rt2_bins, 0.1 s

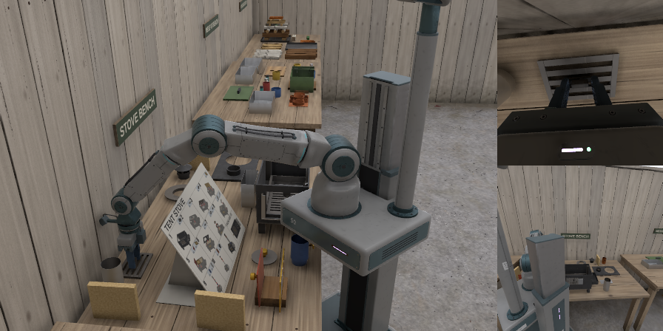R 572 -382 683, 0 0 -100, -70 -71 0, 37. Base. Camera 1025 864 1625, -54 -72 -43, -80 60 -2

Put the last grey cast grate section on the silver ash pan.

0 128 128 128 128 128 128 255 128 128 128
